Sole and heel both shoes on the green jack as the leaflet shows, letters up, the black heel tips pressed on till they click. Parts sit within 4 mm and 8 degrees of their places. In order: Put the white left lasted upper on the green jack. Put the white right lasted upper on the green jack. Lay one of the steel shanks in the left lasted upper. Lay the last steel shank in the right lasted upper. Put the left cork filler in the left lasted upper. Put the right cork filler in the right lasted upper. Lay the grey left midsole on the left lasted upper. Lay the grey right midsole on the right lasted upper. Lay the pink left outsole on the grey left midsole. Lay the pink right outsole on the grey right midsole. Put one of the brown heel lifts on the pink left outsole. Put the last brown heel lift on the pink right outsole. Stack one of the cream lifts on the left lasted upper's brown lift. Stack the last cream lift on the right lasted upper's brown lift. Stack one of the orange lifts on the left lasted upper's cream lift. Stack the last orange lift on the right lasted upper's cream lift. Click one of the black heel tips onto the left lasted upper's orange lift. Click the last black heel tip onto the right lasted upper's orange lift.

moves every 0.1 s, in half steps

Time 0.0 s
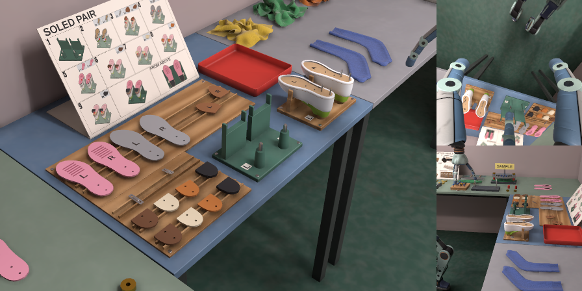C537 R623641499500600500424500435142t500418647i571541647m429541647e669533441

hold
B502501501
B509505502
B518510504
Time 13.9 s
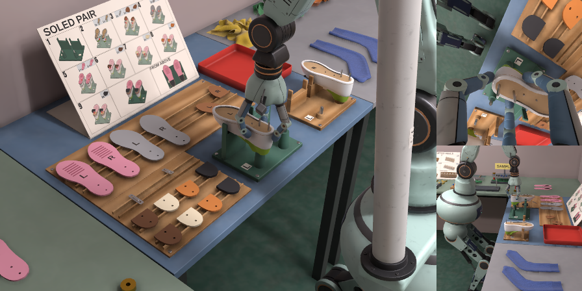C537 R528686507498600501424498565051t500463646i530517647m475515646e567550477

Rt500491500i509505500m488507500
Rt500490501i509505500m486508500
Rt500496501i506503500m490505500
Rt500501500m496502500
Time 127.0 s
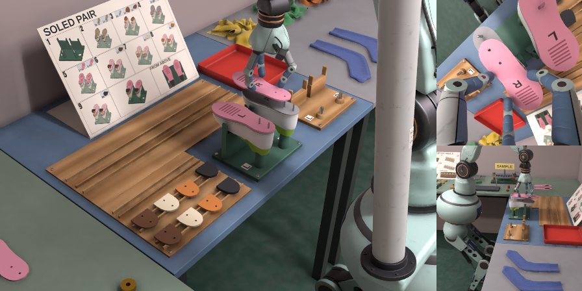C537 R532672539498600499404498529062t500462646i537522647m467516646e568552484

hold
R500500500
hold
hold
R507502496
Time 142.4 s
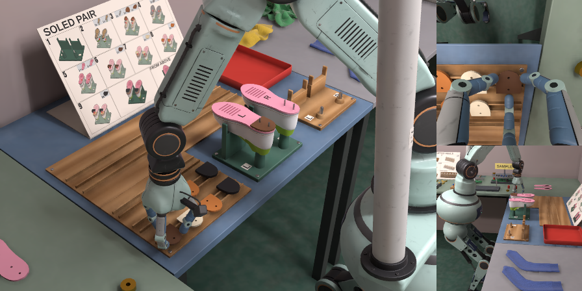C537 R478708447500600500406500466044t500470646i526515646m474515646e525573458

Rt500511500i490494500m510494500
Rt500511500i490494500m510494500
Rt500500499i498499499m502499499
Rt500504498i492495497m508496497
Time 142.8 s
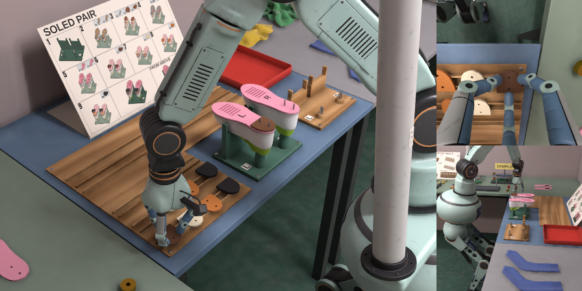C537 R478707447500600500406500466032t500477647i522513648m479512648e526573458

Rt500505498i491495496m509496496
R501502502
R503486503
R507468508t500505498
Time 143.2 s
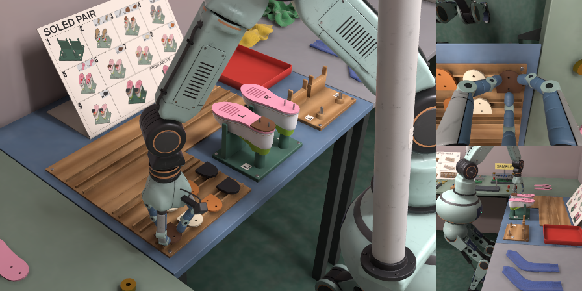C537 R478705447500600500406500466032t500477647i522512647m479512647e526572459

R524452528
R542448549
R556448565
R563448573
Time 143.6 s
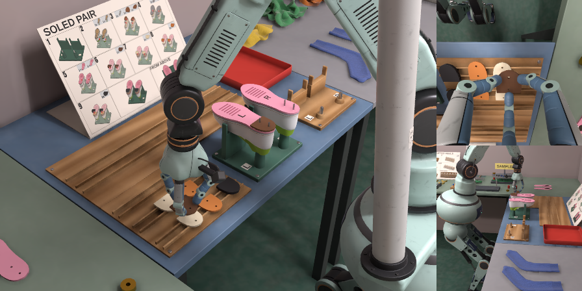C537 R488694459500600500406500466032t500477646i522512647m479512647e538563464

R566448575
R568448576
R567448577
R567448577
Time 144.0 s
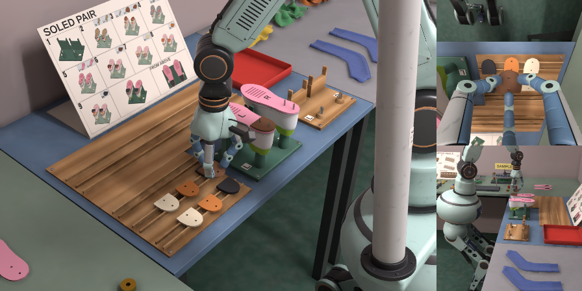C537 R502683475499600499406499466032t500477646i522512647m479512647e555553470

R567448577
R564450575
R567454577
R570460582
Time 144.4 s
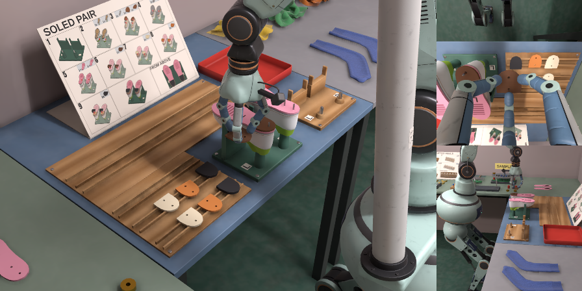C537 R517672491499600499406499466032t500477646i522512647m479512647e571548470

R574472585
R574484587
R574494585
R574498587
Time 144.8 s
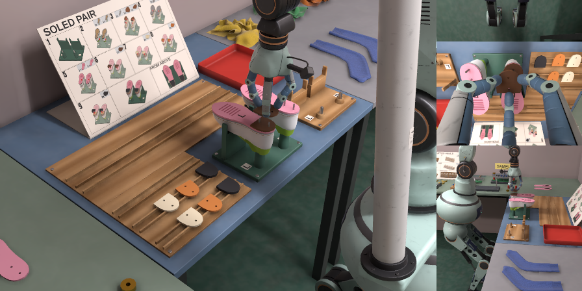C537 R530669507499600499406499466032t500477646i522512647m479512647e579546468

R571500583
R564504575
R546512554
R526516531
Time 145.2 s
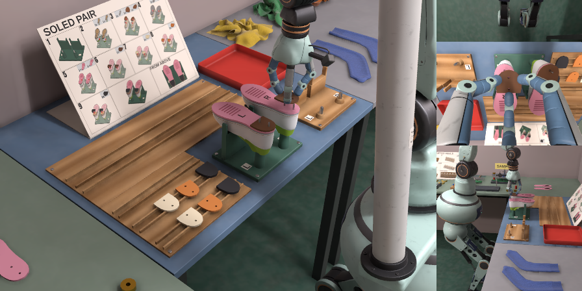C537 R544671523499600499406499466032t500477646i522512647m479512647e578547471

R509512514
hold
hold
R500500500502500499500
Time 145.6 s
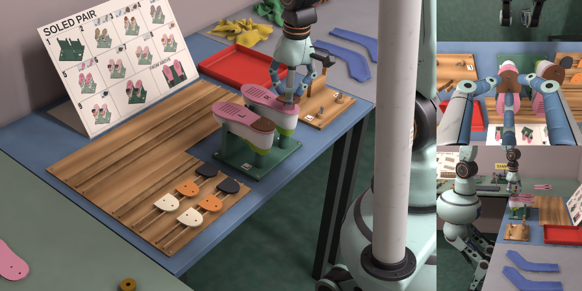C537 R545672524500600500406500466032t500477646i522512647m479512647e577547472

hold
hold
R503506501
R503510501498502501500
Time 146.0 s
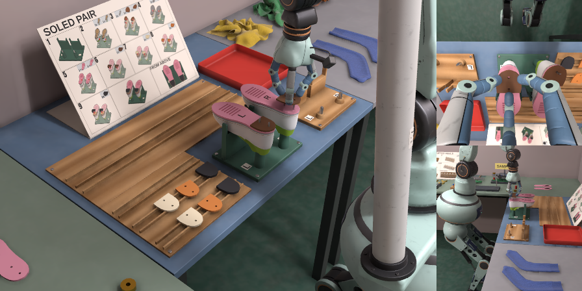C537 R545673524500600500406500467032t500477646i522512647m479512647e577547472

R503510501
R500508500
R500508500
R500508500
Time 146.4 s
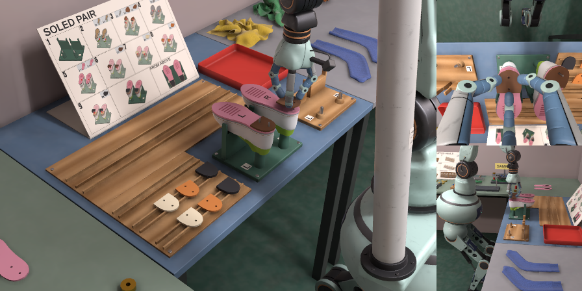C537 R545674524500600499406500467032t500477646i522512647m479512647e576548474

R500506500
hold
hold
hold
R500512500
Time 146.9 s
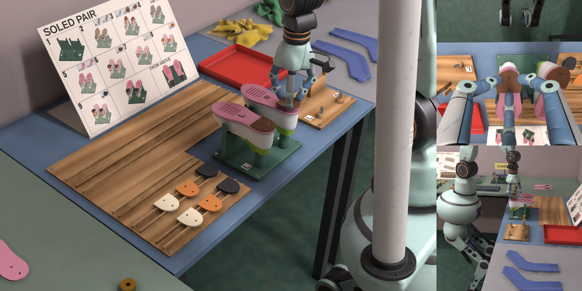C537 R545675524500600499406500467032t500477646i522512647m479512647e575548474

R500520500m508496497
R500516500t500502499i494497498m505497498
Rt500497500i500500499m500501499
Rt500494500i504502499m496503499
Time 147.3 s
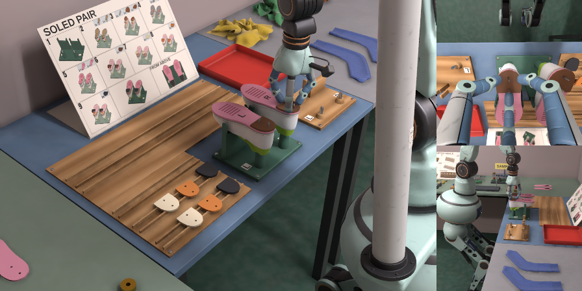C537 R545678524500600499406500467033t500476646i522512647m479512646e574548476

Rt500493501i505503500m495503500
Rt500495500
Rt500498500i502502500
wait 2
R500498500
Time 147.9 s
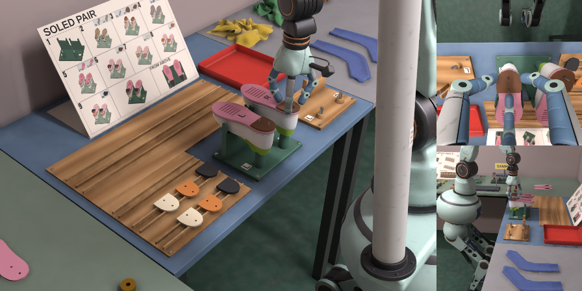C537 R545678524500600499406500467044t500470647i526515646m474515647e574548476

R500492500
R499478498
R497464497t500501500i499499500m502499500
R487464486m501500500
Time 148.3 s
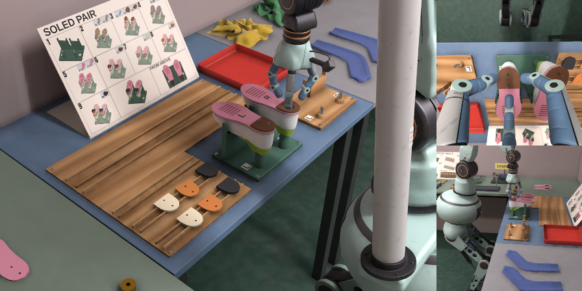C537 R545673524500600500406500467044t500470647i526515646m474515647e576547473

R476474472
R469484464m499500500
R464492457
R451498445
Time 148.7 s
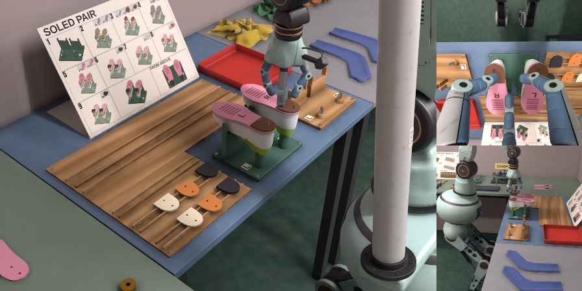C537 R540669518500600500406500467042t500471647i525515646m475514647e579546469

R438500430
R433502423
R433504422
R432512424
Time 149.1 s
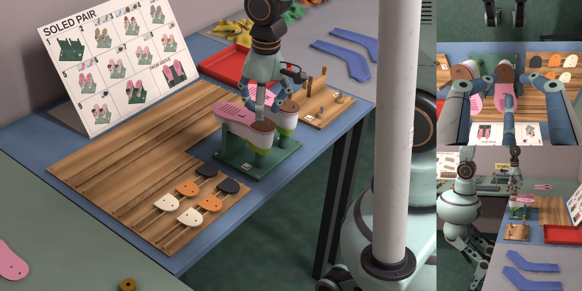C537 R527669503501600500406501467042t500471647i525514646m474514647e578546468

R434522425
R437536427
R438546430
R441554434
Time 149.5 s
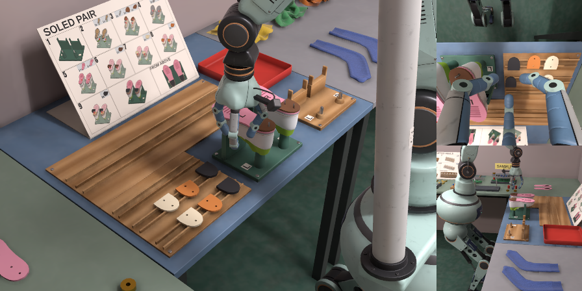C537 R511677485501600500406501467042t500471647i525514646m474514647e567549470

R444558437
R444562437499498503500
R444562437
R444562437
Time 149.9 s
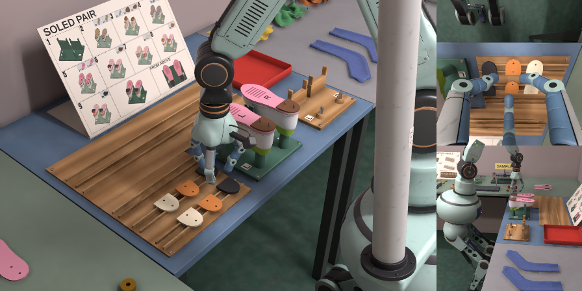C537 R500689471500600500406501466042t500471647i525514646m474514647e550556469

R447560438
R455550448
R465538461
R480522479
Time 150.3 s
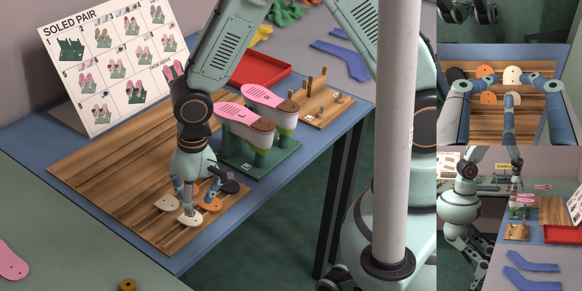C537 R490700460500600500406500466042t500471647i525514646m474514647e536564465

hold
hold
R500498500500500500500
R500500500
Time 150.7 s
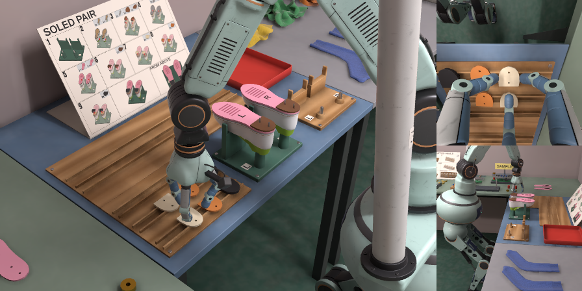C537 R489701459500600500406500466042t500471647i525514646m474514647e535565465

hold
R500502500
R498514501
R499528503
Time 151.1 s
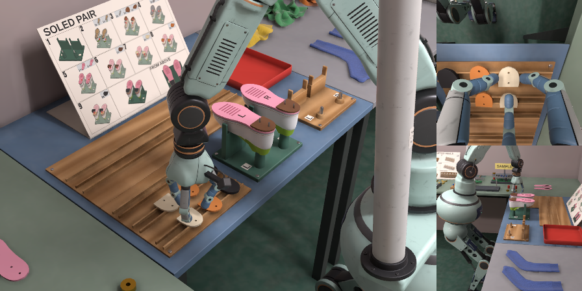C537 R489702459500600500406500466042t500471647i525514646m474514647e534566465

R499532503
R498528501
R500514500
hold
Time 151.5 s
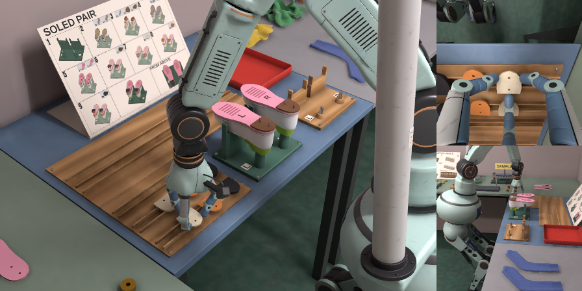C537 R489708460500600500406500466042t500471647i525514646m474514647e530569465

hold
R500500500t500506500i495497500m506497500
Rt500512500i490494500m511494500
Rt500512500i490494500m511494500
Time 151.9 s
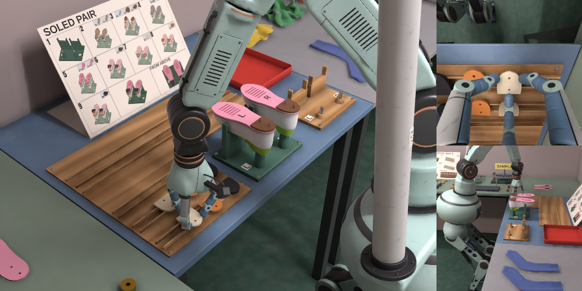C537 R489708460500600500406500466039t500473647i524514647m476513647e530569465

Rt500502498i497498498m504498497
Rt500507497i489494496m511494495
hold
R500502500
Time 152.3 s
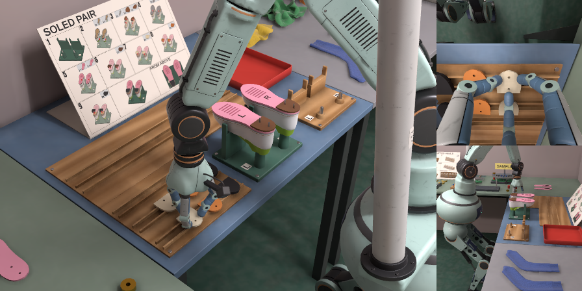C537 R489707460500600500406500466031t500478647i521512647m479511647e531568465

R503488501
R506470506
R518454521
R532446538
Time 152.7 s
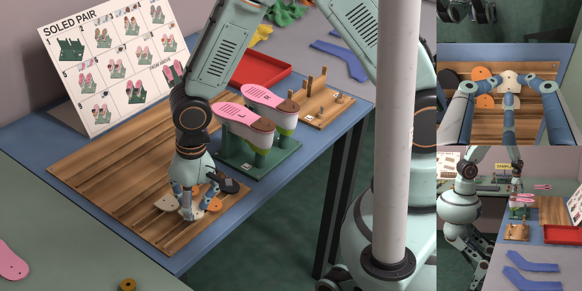C537 R490703461500600500406500466031t500478647i521512648m479511647e536564466

R545442552
R552442558
R555440561
R555442561
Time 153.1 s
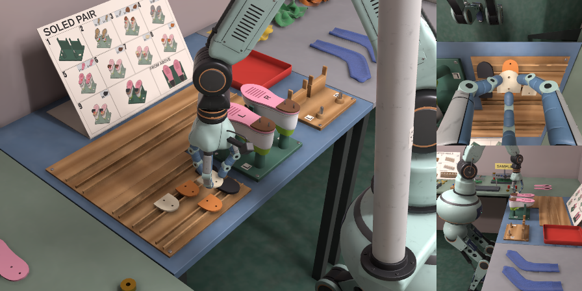C537 R501689474499600500406499466031t500478647i521512648m479511647e552555470

R555442561
R556440563
R556442565
R556448563
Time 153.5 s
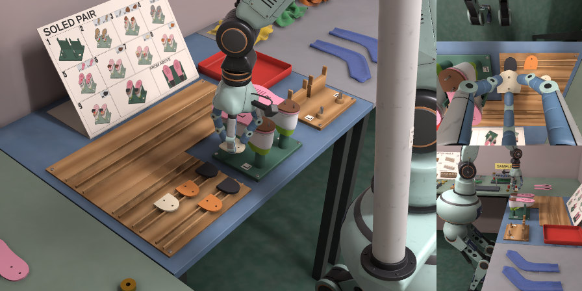C537 R513676487499600499406499466031t500478647i521512648m479511647e569548470

R552458560
R549474555
R546488554
R545500552
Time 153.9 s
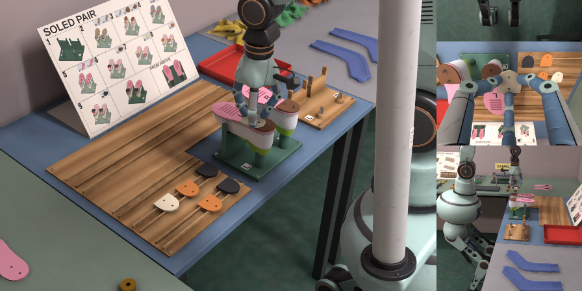C537 R524670499499600499406499466031t500478647i521512648m479511647e578546468

R535510539
R520516523
R508512510
hold
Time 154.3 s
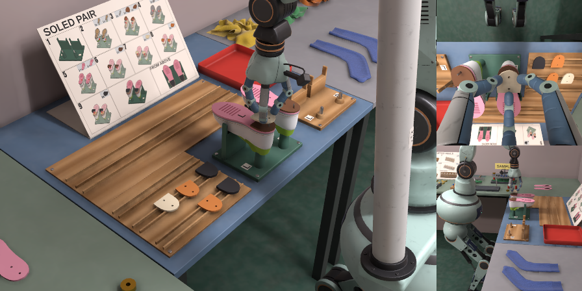C537 R529672505500600500406500466031t500478647i521512648m479511647e577546469

hold
hold
hold
R500504500
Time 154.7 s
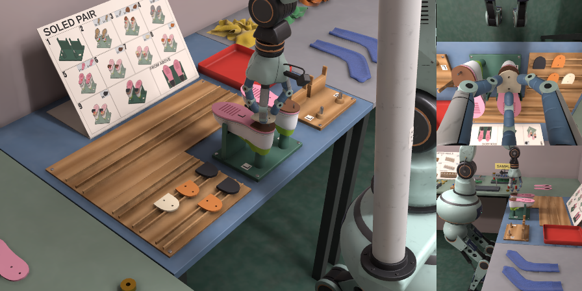C537 R529672505500600500406500466031t500478647i521512648m479511647e577546469

R501508502497500499500
R501508502496500499500
R500506500
R500506500
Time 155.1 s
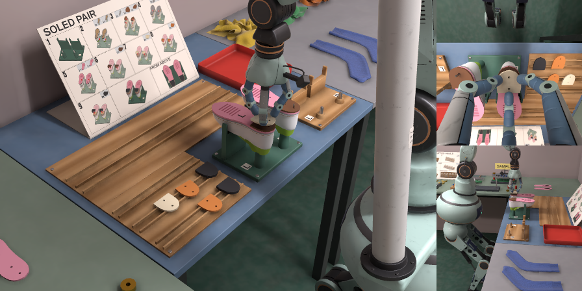C537 R529674505500600498406499466031t500478647i521512648m479511647e575547470

R500508500
R500508500
hold
R500500500
hold
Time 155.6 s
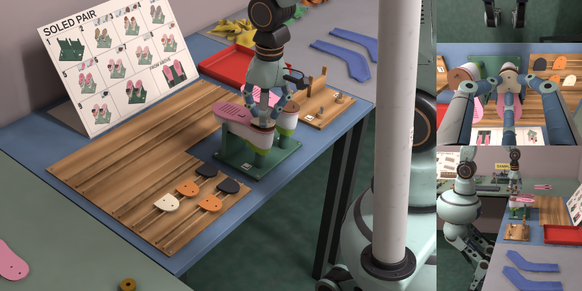C537 R529675505500600498406499466031t500478647i521512648m479511647e575547471

R500500500
R500508500
R500514500i490495495
Rt500504498i493496496m507497497
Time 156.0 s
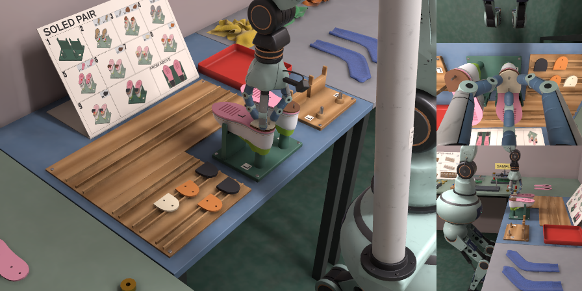C537 R529677505500600498406500466031t500478647i521512648m479511647e573548472

Rt500497499i500500498m500500498
Rt500493500i504503499m496503499
Rt500493500i505503500m495504500
hold
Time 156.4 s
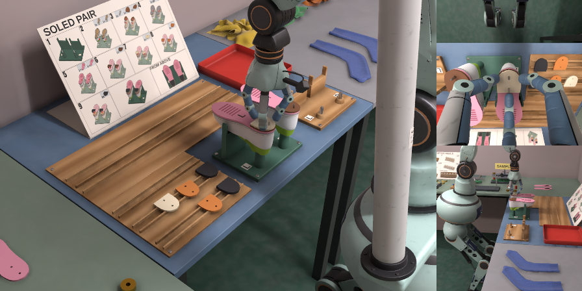C537 R529677505500600498406499466039t500472647i524514647m477513646e573548472

Ri502501500
Rm499500500
hold
R500498500
R500494500
R497480499
